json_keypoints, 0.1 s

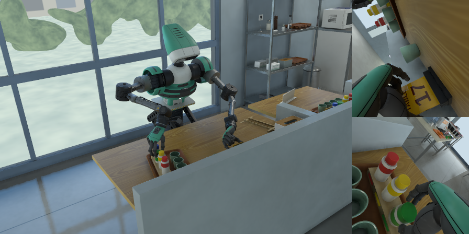R 573 -473 86, -1 0 -100, 36 -93 0, 48, tips 15 15 125, 24 78 126, 6 78 125, -10 42 58, -21 40 54. L 770 -95 69, 95 -5 -30, 6 100 1, 55, tips 15 1 124, 15 -94 125, 6 -44 67, -10 -42 58, -22 -41 52. Base. Camera 1890 -1164 913, -78 48 -39, 54 84 -6
{"right": {"points": [573.7, -472.9, 205.8, 560.4, -440.7, 85.9, 585.3, -504.5, 85.6], "thumb": [15.0, 14.6, 124.7], "index": [23.9, 78.2, 125.5], "middle": [5.8, 77.9, 125.2], "ring": [-9.8, 41.7, 58.5], "little": [-21.4, 39.5, 53.7]}, "left": {"points": [656.3, -89.1, 105.6, 772.6, -57.7, 69.4, 768.2, -132.8, 68.6], "thumb": [14.7, 0.9, 124.2], "index": [14.5, -94.4, 125.4], "middle": [6.4, -44.3, 67.3], "ring": [-10.0, -41.7, 58.2], "little": [-22.1, -40.7, 52.5]}, "base": [0.0, 0.0, 0.000]}

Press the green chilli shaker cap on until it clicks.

{"right": {"points": [573.9, -473.0, 207.3, 560.7, -440.8, 87.4, 585.6, -504.6, 87.1], "thumb": [15.1, 15.1, 124.7], "index": [23.8, 78.5, 125.5], "middle": [5.8, 78.6, 125.2], "ring": [-9.8, 40.7, 64.5], "little": [-21.7, 39.3, 56.1]}, "left": {"points": [656.3, -89.1, 105.6, 772.6, -57.4, 69.4, 768.2, -133.2, 68.5], "thumb": [14.8, 1.0, 124.2], "index": [14.6, -94.8, 125.3], "middle": [6.4, -44.3, 73.3], "ring": [-10.0, -38.7, 62.2], "little": [-21.1, -39.7, 58.5]}, "base": [-0.2, 0.2, 0.000]}
